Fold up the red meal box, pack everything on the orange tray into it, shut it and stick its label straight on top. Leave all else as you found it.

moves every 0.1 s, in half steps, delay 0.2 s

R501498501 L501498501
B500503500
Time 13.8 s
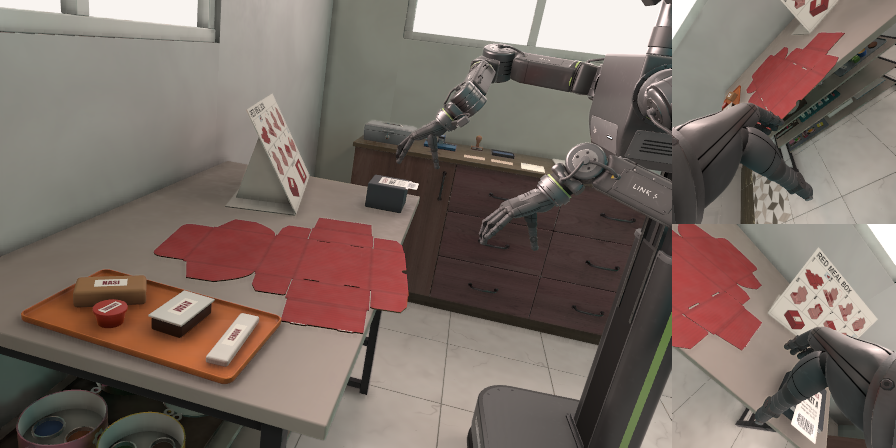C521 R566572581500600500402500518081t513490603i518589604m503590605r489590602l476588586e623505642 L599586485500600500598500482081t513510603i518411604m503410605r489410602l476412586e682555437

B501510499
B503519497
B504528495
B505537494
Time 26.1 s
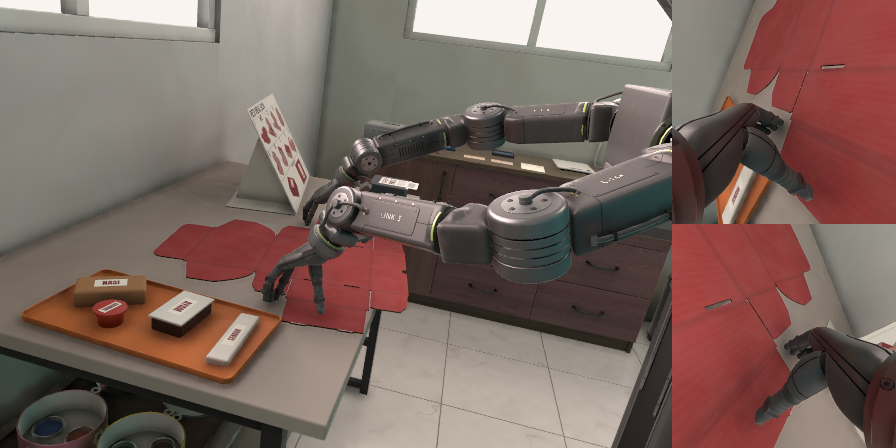C521 R510613561511597522401512494081t513490603i517589604m503589605r489590602l476588586e598541557 L498613451500597475585487448081t513510603i518411604m503410605r489410602l476412586e568551396

R527500501500490497500 L515500495499506499500
R545498502500482497500m502500501 L528498494500508497500e505490477
R562498501500476497500 L539496491500510497500m501501501
R578498499500472497500e551470574 L549496489500510497500
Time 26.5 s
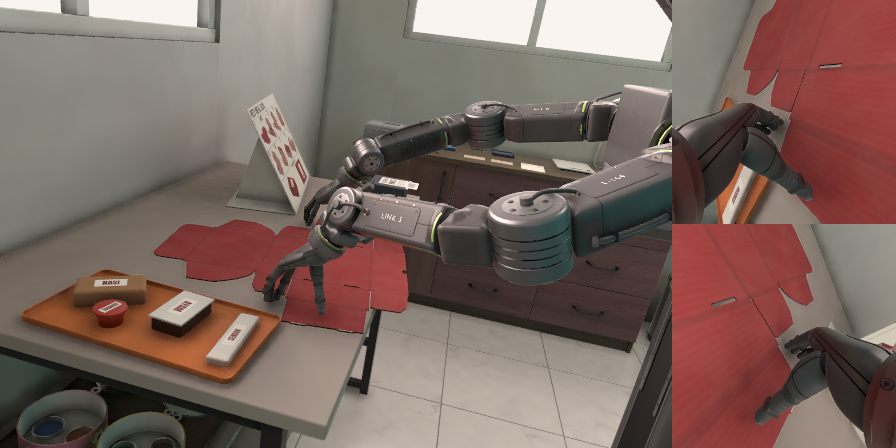C521 R512613561510597522401513491081t513490603i517590604m502592605r489590602l476588586e599540560 L499613451499597475584487447081t513510603i517410604m503409605r489410602l476412586e568551395

R588498495500474497500m501497501e554468571 L555498486499510499500m501502501
R590498492499478499500 L558498486500510500500
R587500489499484499500m500497500 L558498486500510500500
R578500488 L553500487500508500500
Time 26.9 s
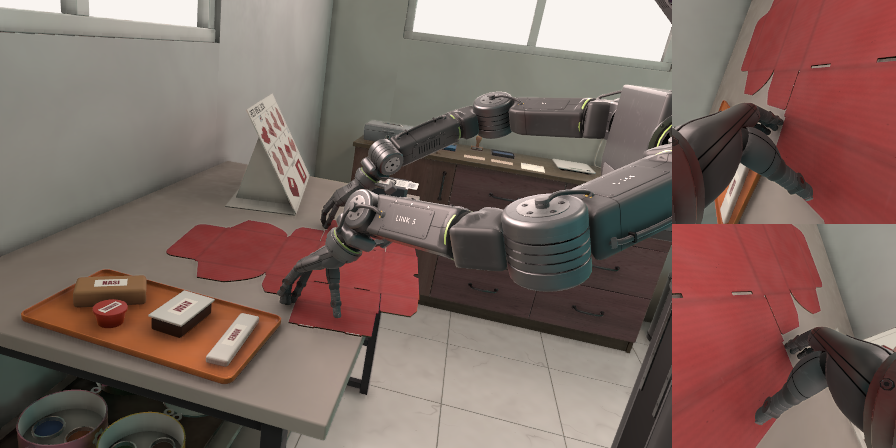C521 R524613561507597524404513476081t513490603i518590604m504591606r489590602l476588586e607535572 L507613449498597475580487442081t513510603i518410604m504410606r489410602l476412586e571550388

R565500490500494497500 L544500489499506499500m500500499
R542500493 L528500494500504497500
Rm499501500
Ri500499501
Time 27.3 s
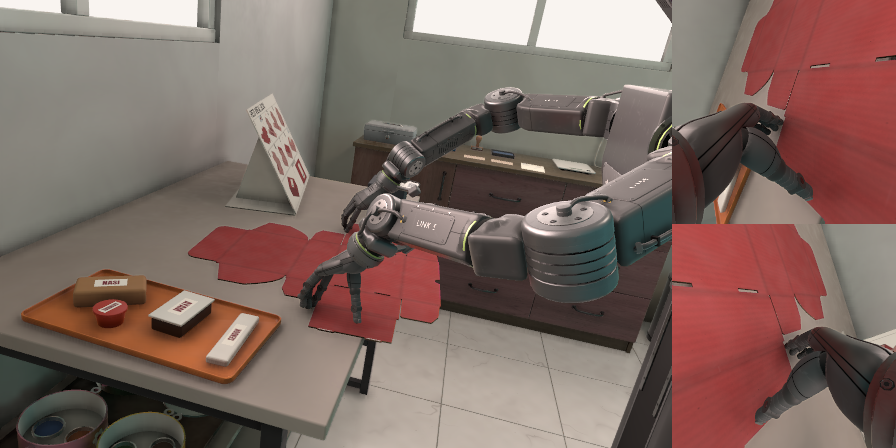C521 R536613559506597524405513470081t513490603i518590604m504588606r489590602l476588586e616532581 L515613447497597475578487438081t513510603i518410604m504411605r489410602l476412586e574549382

R504500498
Rm500501500 L503498500
hold
Ri501501500 Li500501500
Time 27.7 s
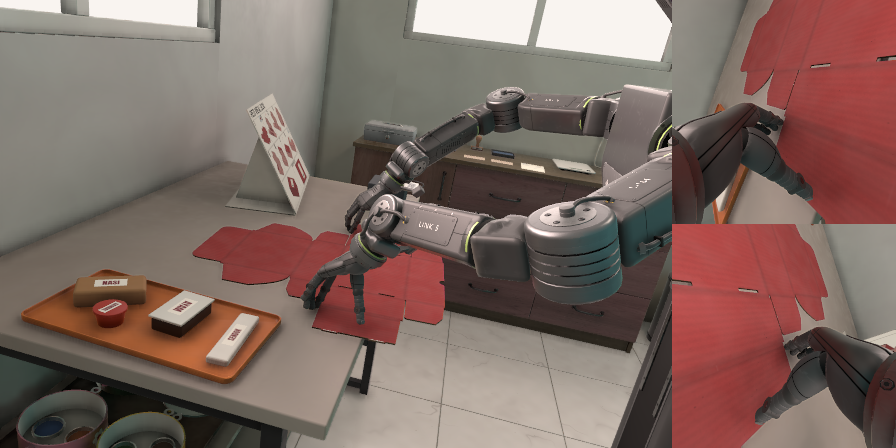C521 R537613559506597524406513470081t513490603i517588605m503589605r489590602l476588586e617532583 L516613446497597475577486438081t513510603i518410604m504411605r489410602l476412586e575549381

R499490501t500505501i500499500m500495500r500495500l500496502 L501492501
R494476503t500511501i500499500m500489500r500489500l500492504 L500482508
R487460505499498501500t500508501i500501500m500489500r500488500l500492504 L502472518501500501500
R483452506496494504500t500505500i500501500m500496500r500495500l500494503 L508466532504498504500
R480452503490488510500t500503500i500499500r500497500e506482506 L518466548509498508500
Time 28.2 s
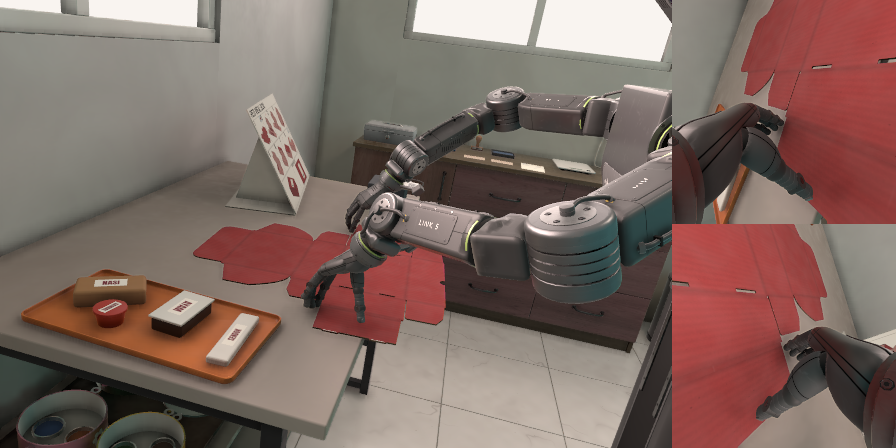C521 R537611559506597524406514470078t513495604i518587605m503584605r490584602l476584588e617531583 L516612447498597475577486438081t513510603i518411604m504411605r489410602l476412586e574549381

R480460498486480514500t500512501i500490502m500498500 L531472563514496511500
R480470492483474517500t500502500i500497501m500498500 L544478575519494515500
R479476491481472520500t500500499i500495500m500496500r500499500 L553482584522492518500
R480480489479470522500t500497499r500499500 L557486588523492519500
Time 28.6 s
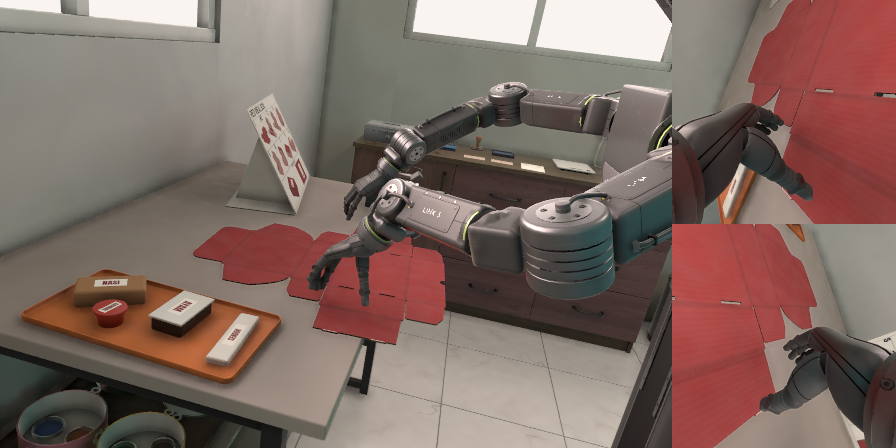C521 R533604560501598520407508463067t513503605i518584605m503579605r490577602l476578591e619528584 L518606454494598480578492438081t513510603i518411604m504411605r489410602l476412586e574549383

R480482489479470522500 L559486589525492521500
R478482488478470523500i500497500 L559488589526492519500e500540538
R477482489478468523500i500496500 L559488589526492519500
R479482491478468523500i500497500 L555492585522494518500
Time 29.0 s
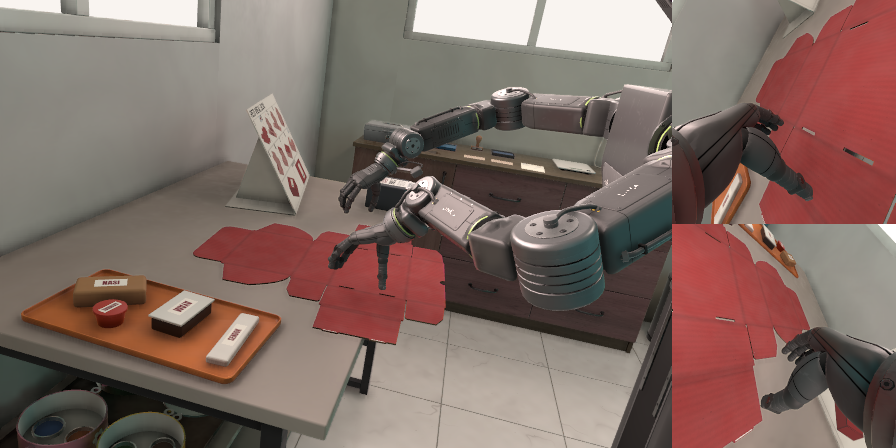C521 R529600557487599507415492447062t513503604i518579605m503576605r490576602l476578591e621532585 L527604470484598492581509442081t513510603i518411604m504411605r489410602l476412586e574555387

R479482491478468523500 L547500578519494515500
R478482488478468523500 L538514567514496511500
R477484486478468523500 L528526554510498507500
R478486488479470522500 L518534542
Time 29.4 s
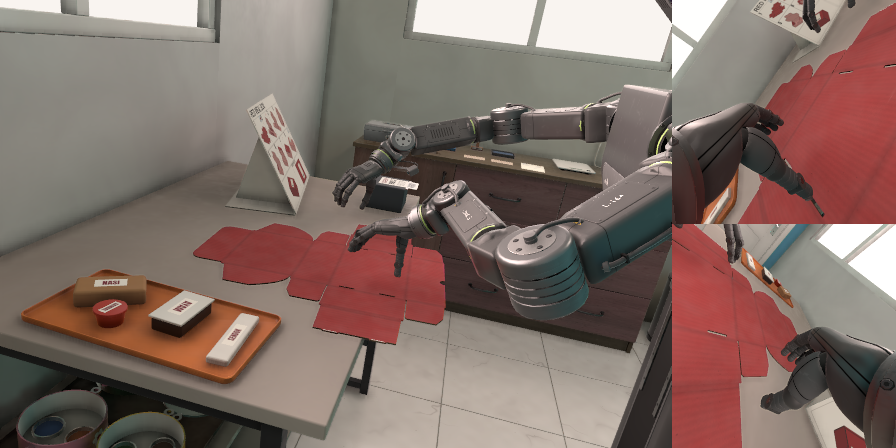C521 R524597555474596490429474435060t513503604i517576605m503575605r490576602l476578591e622542584 L536603485473596504582525448081t513510603i518411604m504411605r489410602l476412586e574563395

R478488488479472522500 L511536529
R478496488481474520500 L506534520e503514523
R480508486483480517500 L503530508e502508513
R483520486488486513500 L501526501
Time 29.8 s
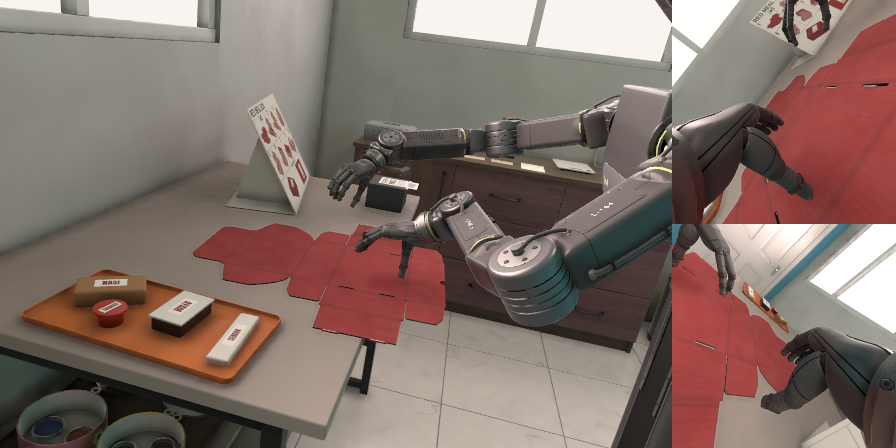C521 R520594553465590473446457428060t513503604i517576605m503575605r490576602l476578591e618550578 L539608494471595508581529450081t513510603i518411604m504411605r489410602l476412586e576569402

R486530486492492509500 L499522499
R487532485494498506500 L499520499
R490530485 L499514499
R493524485499500501500
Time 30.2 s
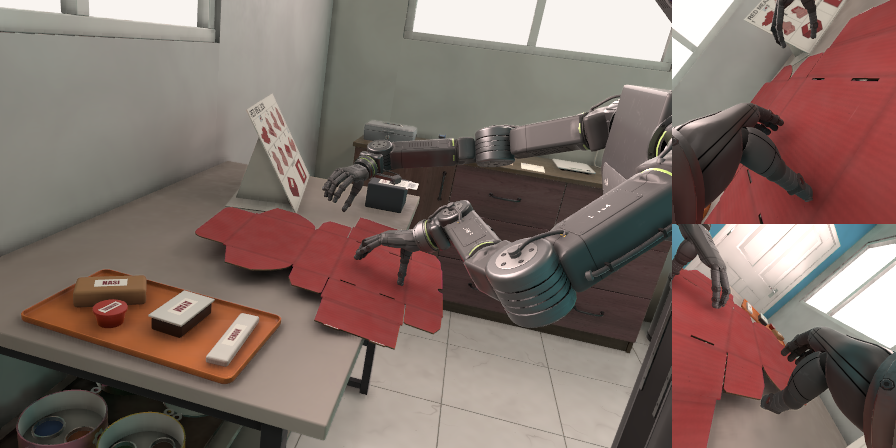C521 R516597551461583461457446427060t513503604i517576605m503575605r490576602l476578591e610554567 L540612495471595508581529450081t512511603i518411604m504411605r489410602l476412586e576570404

R494518486e453484433
R495512487e459482442 L497510497t502499501m500500501
hold
Lt502498501
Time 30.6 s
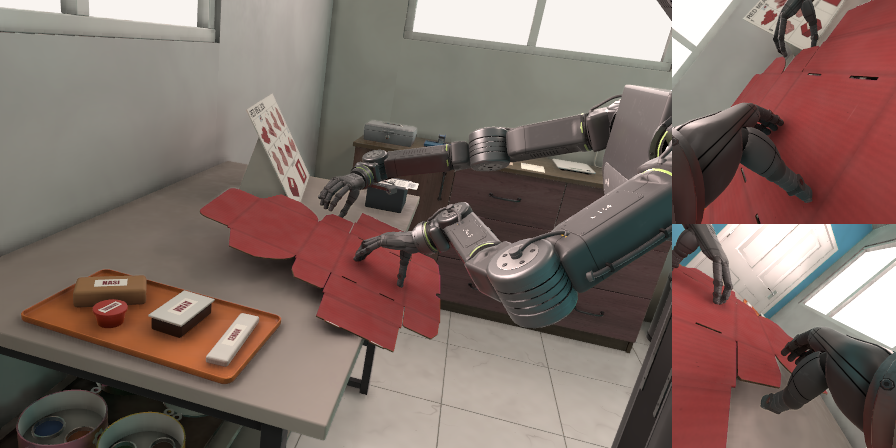C521 R514602549460582459459444428060t513503604i517576605m503575605r490576602l476578591e603554557 L539613495471595508581529450081t511511603i518411604m503410605r489410602l476412586e576571404

Lt502498501
Lm500499500
Lt503497501
hold
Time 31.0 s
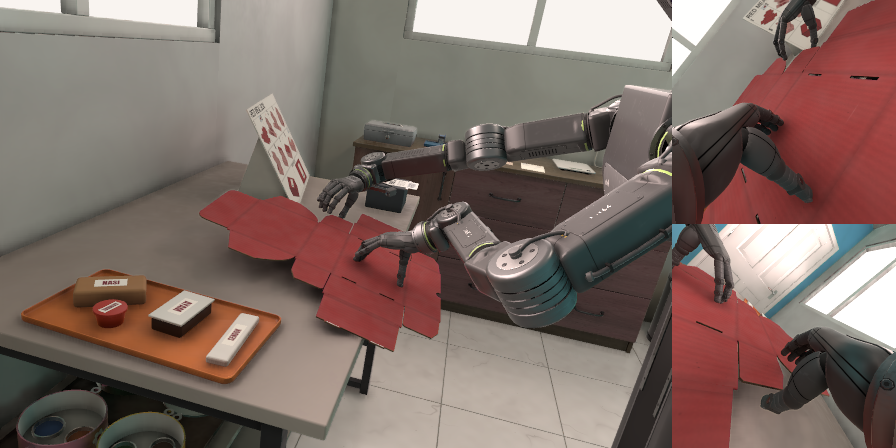C521 R514603548460582459459444428060t513503604i517576605m503575605r490576602l476578591e599552553 L539613495471595508581529450081t512512603i518411604m503411605r489410602l476412586e576571404

hold
R499504499497510497500t500506500i500496500m500495500r500495500l501495501e538528544 Lm500499500
R498510496493520493500 Lt503496501
R503512494490526493500t500506500i500496500m500495500r500495500l500495500
R503510491490526493500t500505500i500496500m500495500r500495500l500495500 Lt503495502m499498500
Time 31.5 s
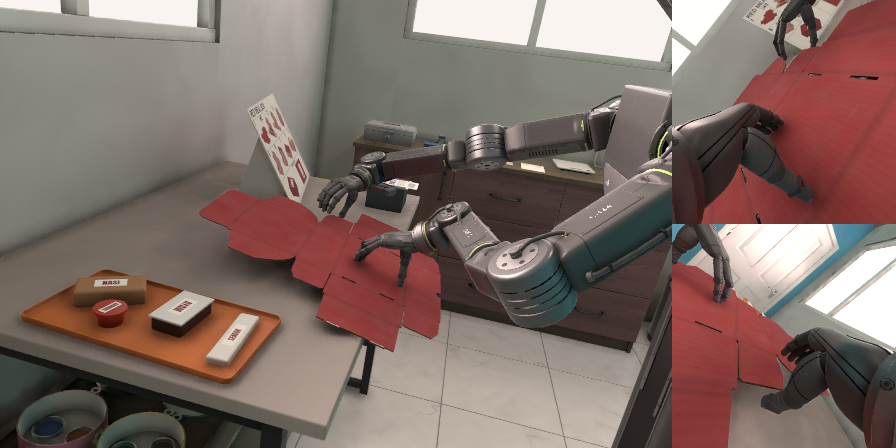C521 R513603548460582460457444429058t513504604i517575605m503574606r490575602l477576591e601553555 L539613495471595508581529450081t512512603i518411604m504411605r489410602l476412586e576570404

R504504487493514496500t500505500i500496500m500495500r500495500l500495500
R504496484497502497500t500504500i500495500m500495500r500495500l500495500 Lt504495502
R509484484501488499500t500504500i500495500m500494500r500495500l500495500
R514470486504478498500t500499500i500495500m500494500r500495500l500495500
